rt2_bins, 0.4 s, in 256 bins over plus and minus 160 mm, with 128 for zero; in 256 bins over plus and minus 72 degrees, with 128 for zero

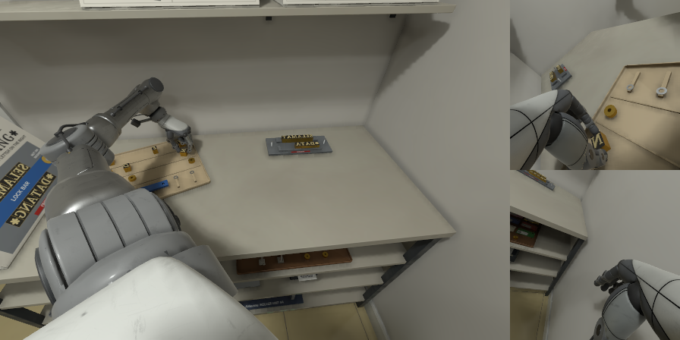R 468 -332 912, 0 0 -100, 91 42 0, 104, tips 9 -10 133, 25 112 135, 6 113 135, -11 113 131. L 331 789 830, 0 0 -100, -70 71 0, 13, tips 15 -30 134, 17 -73 135, 7 -47 80, -11 -43 71. Base. Head 50 43. Camera 106 65 1374, 47 56 -68, 77 -64 0

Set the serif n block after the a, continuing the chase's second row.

0 128 128 128 128 128 128 0 128 128 128 128 128 128 128 128 128 128 128 128 128 128 128 128 128 128 255 129 117 125 129 139 125 128 128 125 128 128 126 128 128 128 128 128
